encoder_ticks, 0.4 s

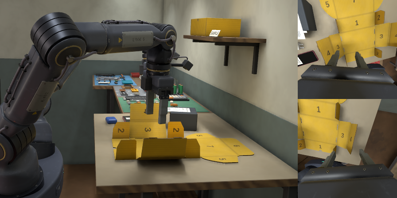R joints 24 29 59 85 -37 89 22, 458 -156 165, -1 9 -100, 26 -96 -9, 76. L joints 18 34 57 78 -39 89 23, 492 128 168, 2 -15 -99, -27 -95 13, 51. Torso joints 390. Base. Camera 287 -1143 404, 15 97 -19, 99 -14 3
2319,2375,2719,3016,1632,3063,2299,76,2258,2437,2702,2940,1608,3056,2306,51,390,0,0,2048

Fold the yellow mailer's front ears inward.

2337,2354,2766,3070,1637,3068,2150,76,2226,2488,2729,2948,1576,3011,2168,0,389,0,0,2048
